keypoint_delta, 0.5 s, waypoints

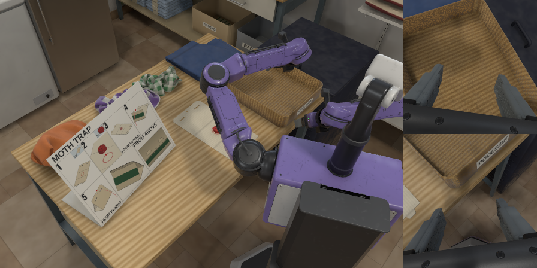R 407 990 930, -13 79 60, 98 1 20, 79. L 324 945 1206, -13 79 60, 98 1 20, 81. Base. Camera 1921, 1 75 66, 100 -1 0

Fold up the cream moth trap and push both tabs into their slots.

R498499496501499502501499502 L498498496500500500500500500 B514501560
